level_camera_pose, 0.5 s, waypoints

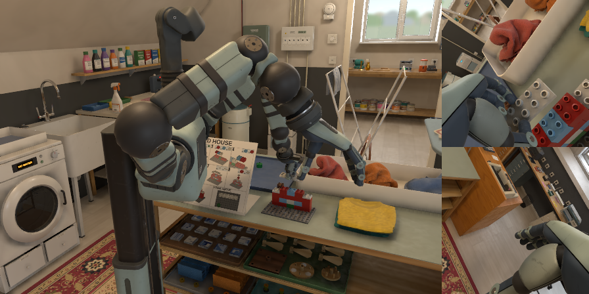R 196 260 598, 0 100 0, 99 0 -12, 81, tips 13 -10 103, 18 89 104, 3 90 105, -11 90 102. L 276 572 1309, 0 100 0, -51 0 -86, 16, tips 14 -19 91, 14 -58 92, 5 -37 55, -8 -35 49. Base. Camera 701, -1 31 95, 100 2 0
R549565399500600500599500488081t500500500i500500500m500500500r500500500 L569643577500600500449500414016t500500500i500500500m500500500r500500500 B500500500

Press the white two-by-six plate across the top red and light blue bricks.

R549565400500600500599500488081 L569650572501600500452500412002t500497499i501505499m500500501
